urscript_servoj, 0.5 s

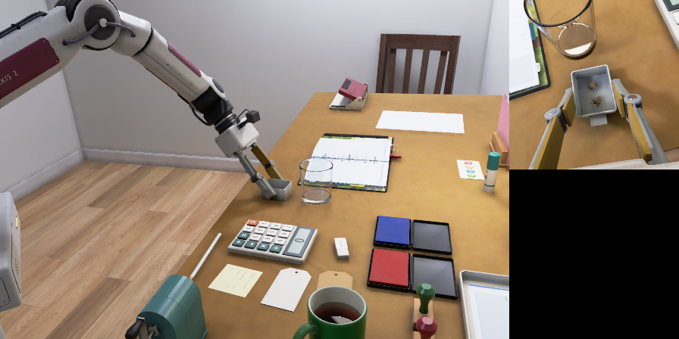R joints -21 62 71 128 -47 -70, 718 96 29, 37 -48 -80, -79 -62 0, 52. Camera 256 -791 519, 39 83 -41, 89 -45 -6
servoj([-0.3667, 1.0903, 1.2428, 2.2336, -0.8271, -1.2227])
rq_move(163)

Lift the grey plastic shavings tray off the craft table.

servoj([-0.3663, 1.0418, 1.2477, 2.2639, -0.8541, -1.2685])
rq_move(170)
